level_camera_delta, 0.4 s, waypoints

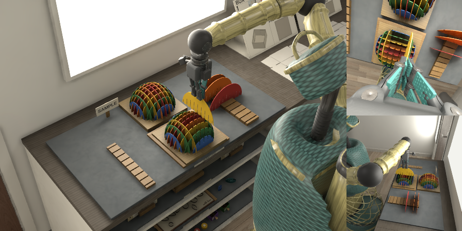R 92 1075 1312, 0 100 0, 77 -1 64, 2. Base. Camera 2063, 0 67 74, 100 0 0

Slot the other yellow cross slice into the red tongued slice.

R501528501500500500498 B500500500
